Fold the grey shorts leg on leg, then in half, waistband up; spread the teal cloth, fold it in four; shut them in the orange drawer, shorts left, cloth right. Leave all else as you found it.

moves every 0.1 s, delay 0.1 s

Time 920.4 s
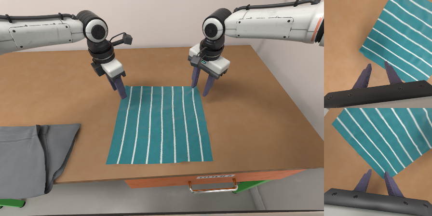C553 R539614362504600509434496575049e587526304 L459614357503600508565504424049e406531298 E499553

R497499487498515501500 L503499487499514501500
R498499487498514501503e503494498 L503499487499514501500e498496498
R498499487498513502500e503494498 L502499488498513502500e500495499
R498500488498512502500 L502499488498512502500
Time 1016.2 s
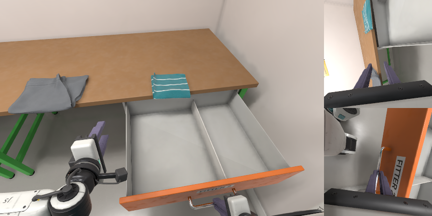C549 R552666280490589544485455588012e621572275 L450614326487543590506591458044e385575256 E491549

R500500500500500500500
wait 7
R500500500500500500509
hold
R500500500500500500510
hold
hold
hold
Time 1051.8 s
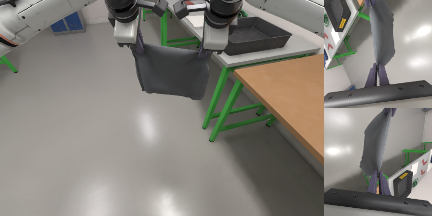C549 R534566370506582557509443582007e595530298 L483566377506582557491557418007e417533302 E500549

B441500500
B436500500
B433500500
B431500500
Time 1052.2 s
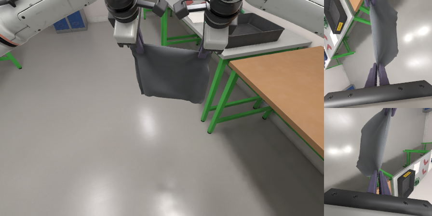C549 R534566370506582557509443582007e595530295 L483566377506582557492557418007e417533298 E500549

B431500500
B431500500
B433500500
B435500500
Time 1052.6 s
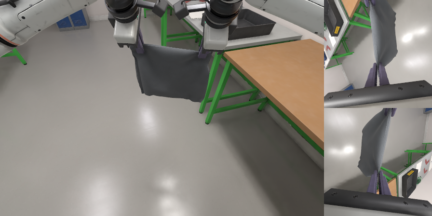C549 R534566370506582557509443581007e595530299 L483566377506582557492557419007e417533302 E500549

B439500500
B444500500
B450500500
B457500500
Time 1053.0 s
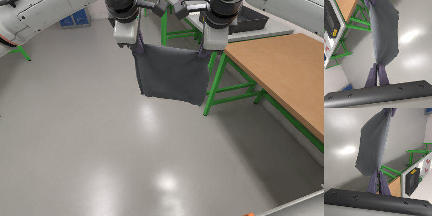C549 R534566370506582557509443581007e595530299 L483566377506582557492558419007e417533303 E500549

B464500500
B472500500
B481500500
R500500501 B490500500
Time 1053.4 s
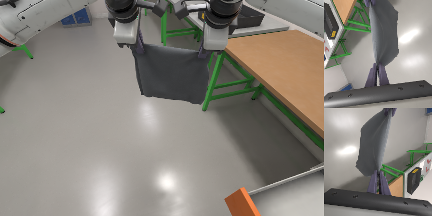C549 R534566370506582557509443581007e595530299 L483566377506582557492558419007e417533303 E500549

B497500499
B501500493
B502500485
B502500477
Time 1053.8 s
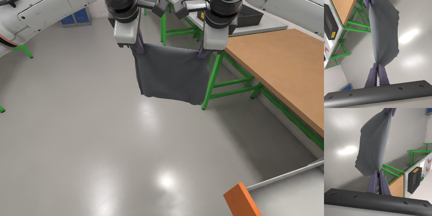C549 R534566370506582557509443582007e595530299 L483566377506582557492557419007e417533302 E500549

R502499499 L501499500 B503499469
L501499500 B503499461
R501500500500501500500 B504500454
R501500500 L501499499500500500500 B505500448
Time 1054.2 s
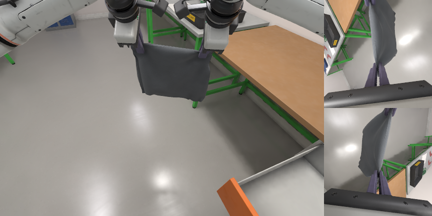C549 R534566370506582557509443582007e595530299 L483566377506582557492557419007e417533302 E500549

B506500442
L501500500 B506500436
B506500431
B506499427
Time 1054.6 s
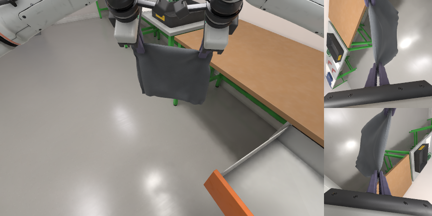C549 R534566370506582557509443581007e595530299 L484566377506582557491557418007e417533302 E500549

R501499499 B507499424
R501500499 B508499421
B508500419
L500499500 B508500418
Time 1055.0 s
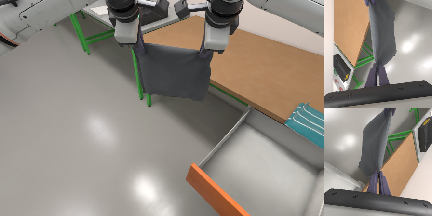C549 R534566370506582557509443581007e598530296 L484566377506582557492557418007e420533306 E500549

B508499417
B508499417
B507499419
B507500421
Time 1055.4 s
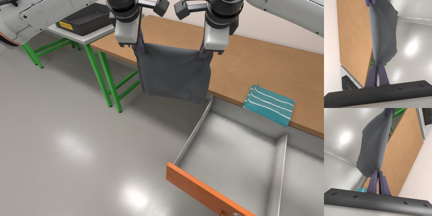C549 R534566370506582557509443581007e598530296 L484566377506582557492557418007e420533306 E500549

B507500423
B507500427
B507499431
B506499436
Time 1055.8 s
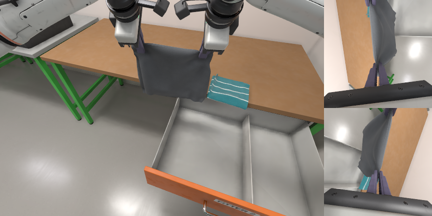C549 R534566370506582557509443581007e595530298 L484566377506582557492557418007e418532303 E500549

B505500441
B505500447
R499499500 B505500454
L499500500 B504500461
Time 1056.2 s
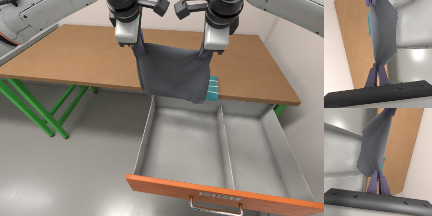C549 R534566370506582557509443581007e595530299 L484566377506582557492557418007e418533303 E500549

B503500468
R499499499 L498499499 B502500476
B501500484
R498500500 Le498496499 B501500492
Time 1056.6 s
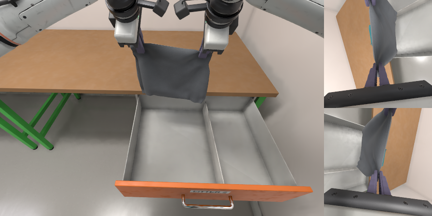C549 R534566370506582557509443581007e595530299 L483566377506582557492557418007e417533303 E500549

hold
L499499500
R500499500
hold
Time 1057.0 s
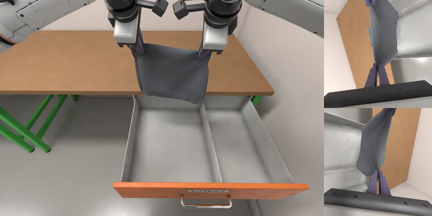C549 R534566370506582557509443581007e595530299 L483566377506582557492557418007e417532302 E500549

hold
L500500500
hold
E493502
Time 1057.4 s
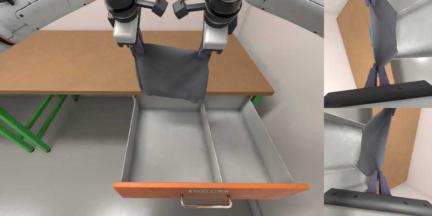C549 R534566370506582557509443581007e595530299 L483566377506582557492557418007e417532302 E500549

E475509
E456515
E452517
hold
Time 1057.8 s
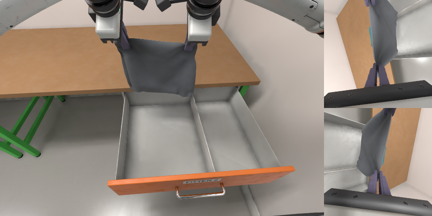C551 R518565373500582557500443582007e587529310 L467565375500582557501557418007e409531293 E493551

hold
hold
hold
hold
hold
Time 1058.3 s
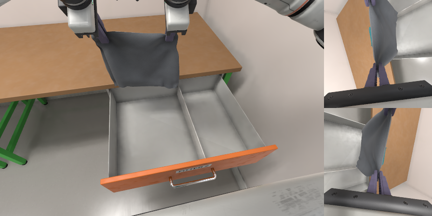C553 R506565375495582557493443582007e580529317 L455565372495582557508557418007e405531285 E489553

hold
R501506500500499500500 L502506497500499500500
R502513501500498500500 L503513495500498500500
R503517502500498500500 L504517494500498500500
R503518502500497500500 L503517494500498500500
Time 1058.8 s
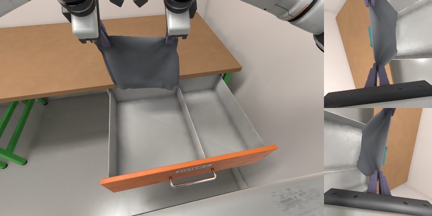C553 R507568375494582557491443582007e581530317 L456568370494582557510557419007e405532285 E489553

R503519501500497500500 L503518495500497500500
R503520501500497500500 L503520496500497500500
R503522501501497500500 L503523496500497501500
R502524501501496500500 L502524497500497500500
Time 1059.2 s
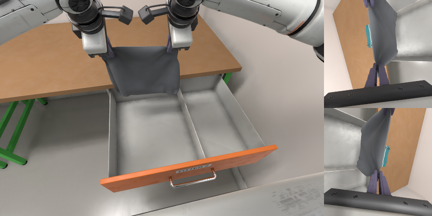C553 R508576376492582557488443581007e584535316 L457576368491582557513557419007e405536285 E489553

R501526502 L501526499500498500500
R501528502 L500527501
R500529502 L499529503
R500528503 L499529504
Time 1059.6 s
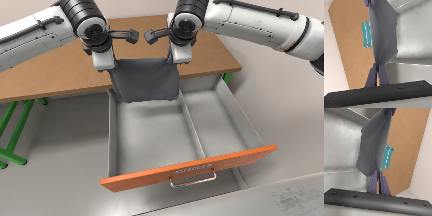C553 R508589377490582557485442580007e587541315 L458589368489582556515557419007e405542285 E489553

R499528504 L499528504
R499528505e498509500 L499528504e502511499
R499527505 L499526505e501509499
R499525504 L499524505
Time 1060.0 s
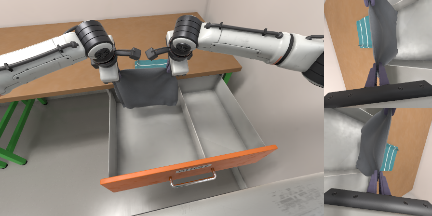C553 R508602378490582557485442580007e586546315 L457602370489582556515557419007e406548285 E489553

R499522505 L498522505
R499520506 L498521505
R499519506 L499519506
R499518505 L499517506
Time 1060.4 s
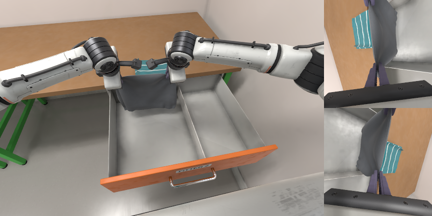C553 R507611381490582557485442580007e584551315 L457611373489582556515557419007e407552285 E489553

R499516505500500500500 L499515506
R500514505 L499514505
R500508503 L499508503
R500502501 L500502501
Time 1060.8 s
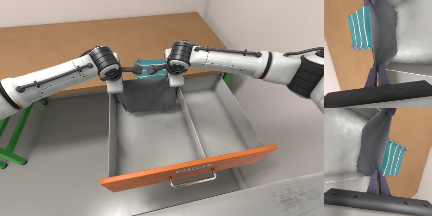C553 R507618383490582556485443581007e583554314 L456618375489582556515557419007e409555285 E489553

hold
hold
hold
hold
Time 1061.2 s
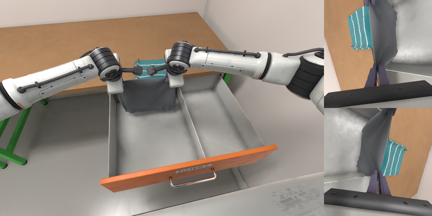C553 R507618383489582557485442580007e582554314 L456618375490582556515557419007e410556285 E489553

hold
hold
hold
hold
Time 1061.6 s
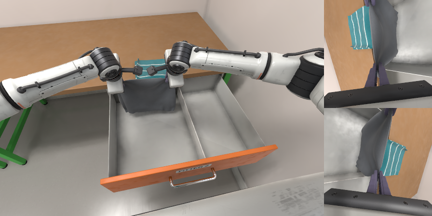C553 R507618383489582557485442580007e582554314 L456618375490582556515557419007e410556285 E489553

hold
hold
hold
hold
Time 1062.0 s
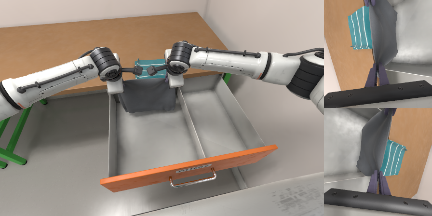C553 R507618383489582557485442580007e582554314 L456618375490582556515557419007e410556285 E489553

hold
hold
hold
hold
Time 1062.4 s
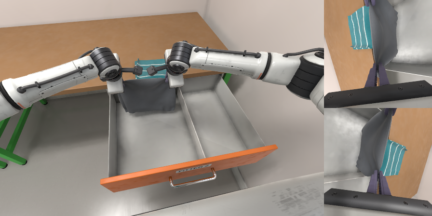C553 R507618383489582557485442580007e582554314 L456618375489582556515557419007e410556285 E489553

hold
hold
R499507500 L499507499
R499513499 L499514498
R499516497 L498516497
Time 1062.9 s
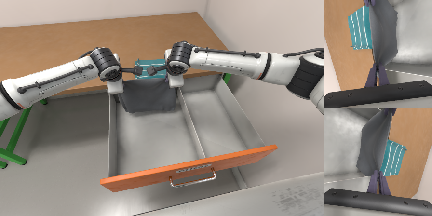C553 R507619383489582557485442580007e582555314 L456619375489582556515557419007e410556285 E489553

R499514496499500500500 L499514495
R500513491 L500513490499500500500
R502513486498500500500 L502513485498500500500
R504513482498500499500 L503512482498500500500
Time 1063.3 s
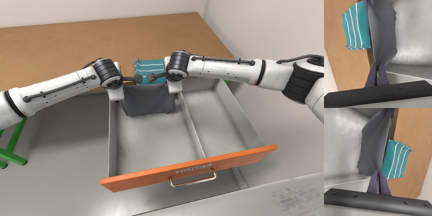C553 R506626381489582556485443581007e582558314 L456626373489582556515557419007e409560283 E489553

R505514480498500499500 L504514480498500500500e495503496
R504516479497500500500 L504516480497500500500
R504517481497501500500e504504497 L504517481496500499500
R504519481497501499500 L504519480496500499500
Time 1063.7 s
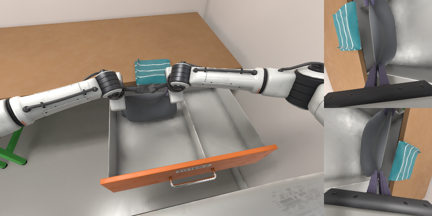C553 R508631374490584553484446583007e584561312 L457631365490584554515555418007e407562282 E489553

R504521480496500499500 L503521480497501499500
R504522479496500499500 L503522480497501500500
R504521479496500499500 L504521480496500500500
R504522479497500499500 L504521479496500499500
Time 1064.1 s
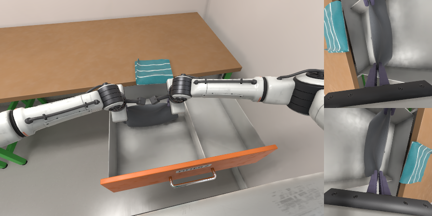C553 R510641364491587548484451586007e586564310 L459641356491587549516550415007e406566279 E489553

R504522479497500500500 L504522478496500499500
R504521479496500500500 L504522479496500499500
R504520480496500499500 L504520480496500499500
R504520481496500499500 L503519480496500499500
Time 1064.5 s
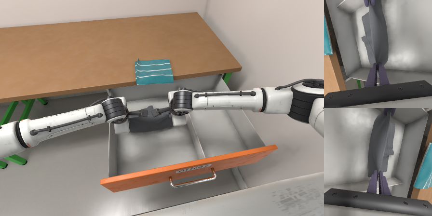C553 R511651355492589544484455588007e587568308 L461651347492589544516545412007e406571276 E489553

R503519480495500499500 L503519480495500499500
R504517481495500499500 L503518482496500500500
R503516483496500499500 L503517483496500500500
R503515484497500499500 L503515484496500499500
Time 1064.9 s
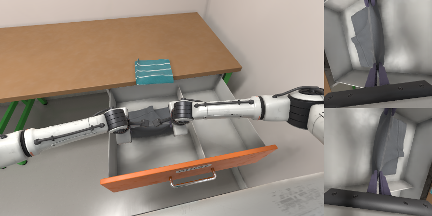C553 R513659347493592538483461591007e587572306 L462659338493592538517539410007e406575274 E489553

R503515485497500500500e500503498 L503514484496500499500
R503513486497500500500 L503513485497501499500
R503512487497500499500 L503512487497501499500
R502512486497500499500 L502512487497500499500
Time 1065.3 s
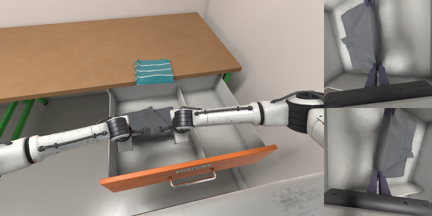C553 R514665340494594534483465592007e587574305 L463665332494594534517534408007e407578272 E489553

R502511488497500499500 L502511488497500500500
R502506493498500500500 L501506492498500500500
R501502497
L500500500
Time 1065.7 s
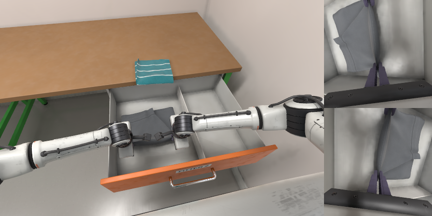C553 R515669336494595531482469593007e587576303 L464670327494595530517531406007e407580271 E489553

R500500500
hold
R500500500
R500502499499500500500 L500502499
R500504497 L501504497499500500500
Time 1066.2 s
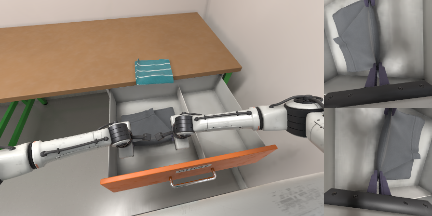C553 R515670335494595530483469594007e587576303 L464670327494595530517531406007e407580271 E489553

R501505497499500499500 L501505497
R501506497498500499500 L501505497498500499500
R500506496 L501505497
R500505496499500500500 L500505497499500500500e501499502
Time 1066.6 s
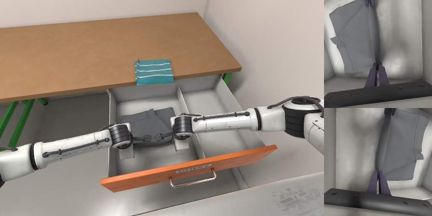C553 R515672334495596528482471594007e587577303 L465672326495596528518529406007e408581271 E489553

R501505497499500500500 L500505497499500500500
R501505497498500500500 L501505498498500500500
R501505497 L501506497
R501505497498500499500 L501505496498500499500
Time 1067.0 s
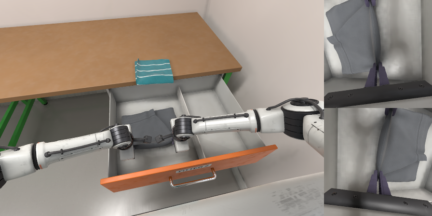C553 R515674333495596526482473595007e586577303 L465674325495596527518527405007e408580271 E489553

R500504497 L500504497
hold
hold
R501501500
R501501500500500500505 L500501499499500500510
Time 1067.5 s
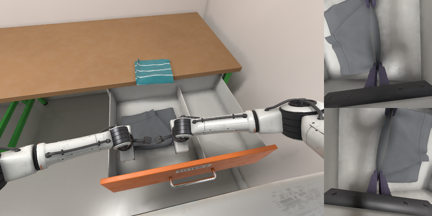C553 R515675332496597525482474595007e586578303 L465675324496596526518526405008e408581271 E489553

R501501499499500500504 L500501498498500500503
R501500497497500500515 L500500497497500500514
R500498497496500500500 L500499495496500500500
R500498496496501499521 L501498496496500499515
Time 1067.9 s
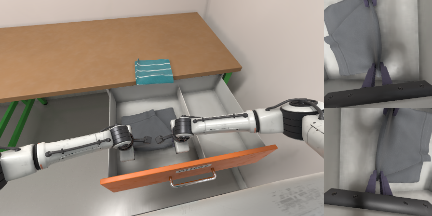C553 R516675331496597523482477596012e586578303 L465675323496597523518524404018e409581271 E489553

R501498496496500499500 L501498496496500499500
R501498496496500499518 L500498496496500500511
R501498496496500499500 L501498496495500500500
R500498496496500500500 L501498496495500499500
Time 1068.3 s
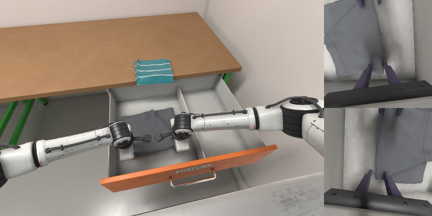C553 R516674329497599517482483597044e586577303 L465674321496598517518518403044e409580272 E489553

R500499497497500500500 L501499496
hold
L500500499
hold
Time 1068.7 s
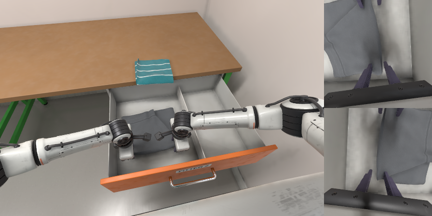C553 R516674328497599514482486597044e585577304 L466674320497599514518514403044e409580272 E489553

hold
R501500496498500500500 L501500496497500500500
R502499489495500499500 L502499490494500499500
R503498486492500498500 L502498487492500498500
R503497487491500498500 L502498488491500498500
